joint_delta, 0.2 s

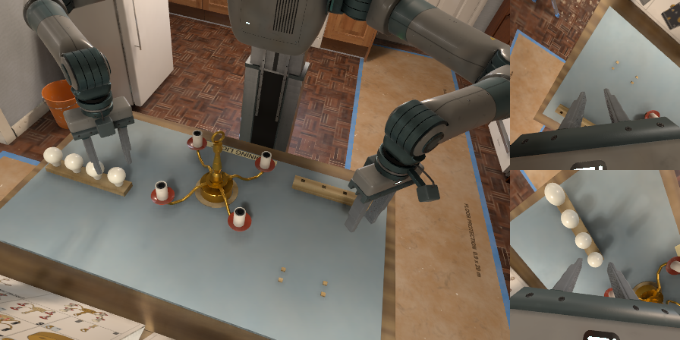R joints 84 41 -88 97 -95 88 4, 636 -235 113, 0 0 -100, -78 62 0, 62. L joints 90 54 -89 96 -90 91 -94, 626 363 170, 0 0 -100, 69 -72 0, 44. Torso joints 791. Base. Camera 1111 212 757, -67 -13 -73, -30 95 10

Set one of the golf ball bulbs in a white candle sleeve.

R493501497500494493500500 B500500500
